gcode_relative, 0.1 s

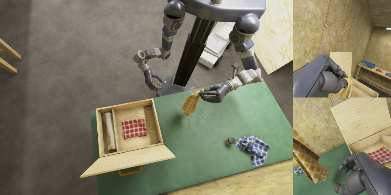R 428 -184 1101, 0 87 -50, 100 0 -1, 36, tips 15 22 124, 21 73 125, 4 72 125, -13 73 122, -28 74 109. L 518 51 1292, 19 -89 -42, -91 0 -42, 0, tips 16 -38 125, 21 -49 125, 5 -49 126, -12 -47 122, -27 -49 109. Base. Camera 932 -133 2060, -37 -11 -92, -28 96 0

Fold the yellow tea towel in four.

T1 G91 G1 X0.0 Y0.0 Z0.0 A0.0 B0.0 C0.0 S35.9
M100 (base) -11.7 11.1 -3.5
